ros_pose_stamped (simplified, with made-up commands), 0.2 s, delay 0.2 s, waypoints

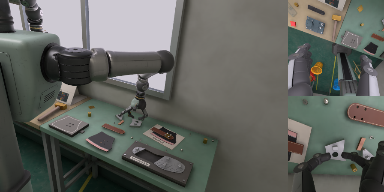R 531 -358 56, -1 9 -100, 1 100 9, 24, tips 0 -22 128, 23 103 129, 0 20 130, -23 98 133. L 447 191 395, 0 0 -100, 0 -100 0, 126, tips 0 76 145, 23 -74 147, 0 -74 147, -23 -74 147. Base. Camera -495 -558 701, 90 14 -42, 19 -98 8
right_pose: {position: {x: 0.5311, y: -0.3579, z: 0.0557}, orientation: {x: -0.004, y: -0.999, z: -0.047, w: 0.004}}
right_gripper: {position: 0.0245}
right_thumb: {thumb_x: 0.0000, thumb_y: -0.0217, thumb_z: 0.1285}
right_index: {index_x: 0.0230, index_y: 0.1026, index_z: 0.1289}
right_middle: {middle_x: 0.0000, middle_y: 0.0204, middle_z: 0.1302}
right_ring: {ring_x: -0.0230, ring_y: 0.0978, ring_z: 0.1334}
left_pose: {position: {x: 0.4468, y: 0.1913, z: 0.3945}, orientation: {x: -1.000, y: 0.000, z: 0.001, w: 0.000}}
left_gripper: {position: 0.1261}
left_thumb: {thumb_x: 0.0000, thumb_y: 0.0757, thumb_z: 0.1449}
left_index: {index_x: 0.0230, index_y: -0.0740, index_z: 0.1466}
left_middle: {middle_x: 0.0000, middle_y: -0.0740, middle_z: 0.1466}
left_ring: {ring_x: -0.0230, ring_y: -0.0740, ring_z: 0.1466}
base: {forward: 0.0000, left: 0.0000, turn_left: 0.000}

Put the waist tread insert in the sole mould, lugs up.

right_pose: {position: {x: 0.5331, y: -0.3563, z: 0.0546}, orientation: {x: -0.004, y: -0.999, z: -0.047, w: 0.003}}
right_thumb: {thumb_x: 0.0000, thumb_y: -0.0214, thumb_z: 0.1285}
right_index: {index_x: 0.0230, index_y: 0.1031, index_z: 0.1284}
right_middle: {middle_x: 0.0000, middle_y: 0.0200, middle_z: 0.1302}
right_ring: {ring_x: -0.0230, ring_y: 0.1015, ring_z: 0.1297}
left_pose: {position: {x: 0.4461, y: 0.1907, z: 0.3949}, orientation: {x: -1.000, y: 0.000, z: 0.001, w: 0.000}}
base: {forward: 0.0000, left: 0.0000, turn_left: 0.001}
